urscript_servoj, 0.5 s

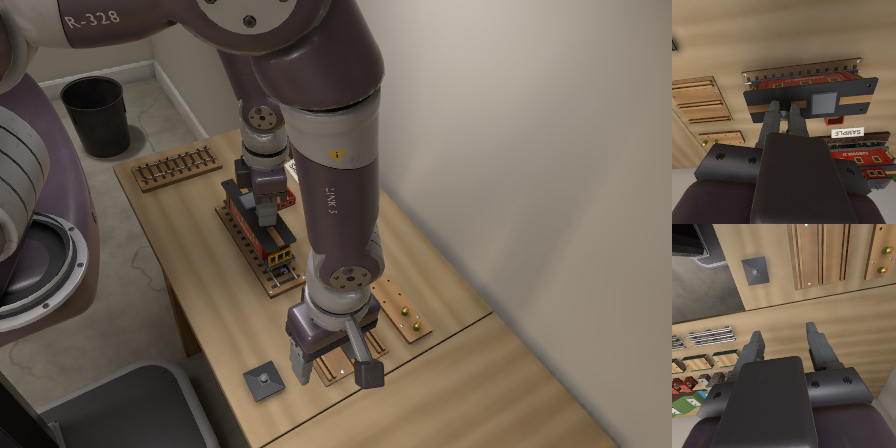R joints 28 22 44 103 0 11 -117, 328 -332 971, 0 0 -100, 100 -1 0, 61. L joints -34 51 20 90 0 18 -164, 398 -39 923, 0 0 -100, 31 95 0, 15. Torso joints 852. Base. Camera 128 -558 1563, 42 52 -75, 84 -54 10
servoj([0.4866, 0.3840, 0.7725, 1.7987, -0.0017, 0.1901, -2.0503]) # right
rq_move(90) # right
servoj([-0.5918, 0.8966, 0.3440, 1.5780, 0.0060, 0.3173, -2.8664]) # left
rq_move(213) # left
set_torso([0.852])
set_base([0.000, 0.000, 0.0000])

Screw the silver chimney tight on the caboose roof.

servoj([-0.5917, 0.8984, 0.3450, 1.5763, 0.0037, 0.3166, -2.9093]) # left
rq_move(183) # left
set_base([0.000, 0.000, 0.0001])
